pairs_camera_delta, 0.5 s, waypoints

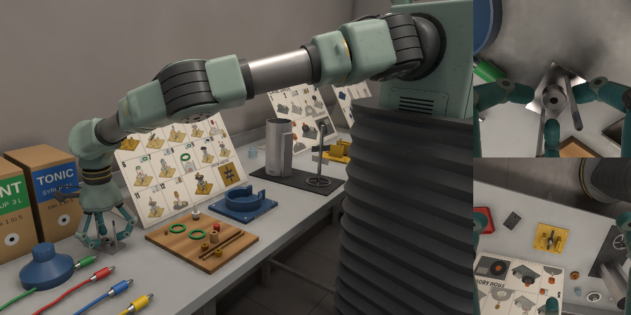R 568 -331 1251, 1 95 32, -82 18 -54, 142, tips 0 -82 147, 71 41 147, -71 41 147. L -301 191 810, 1 95 32, -56 -26 79, 41, tips 0 29 133, 25 -14 132, -25 -14 132. Base. Camera 458, -1 -95 -32

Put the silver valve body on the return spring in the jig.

R: position x=+0 y=+0 z=+0 rotation rx=-0.1 ry=+0.0 rz=+0.1 | L: position x=+0 y=+12 z=+5 rotation rx=+0.0 ry=+0.0 rz=+0.1 grip=+1 thumb thumb_x=+0 thumb_y=-1 thumb_z=-1 index index_x=+0 index_y=+0 index_z=+0 middle middle_x=+0 middle_y=+0 middle_z=+0 | base forward=+0 left=+0 turn_left=+0.0
